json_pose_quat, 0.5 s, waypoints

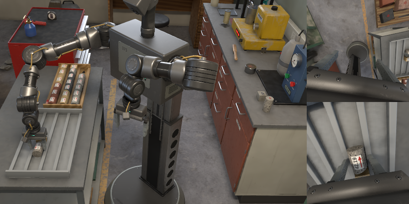R 549 -275 869, -1 0 -100, 71 -70 0, 59. L 385 247 1242, 0 0 -100, 34 -94 0, 110. Base. Camera 1066 949 2128, -60 -52 -61, -69 73 5
{"right": {"position": [0.549, -0.275, 0.869], "rotation": [0.001, -0.922, -0.386, 0.003], "gripper": 0.059}, "left": {"position": [0.385, 0.247, 1.242], "rotation": [0.000, 0.985, 0.175, 0.000], "gripper": 0.110}, "base": [0.000, 0.000, 0.000]}

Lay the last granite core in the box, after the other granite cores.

{"right": {"position": [0.549, -0.275, 0.857], "rotation": [0.000, -0.922, -0.386, 0.002]}}
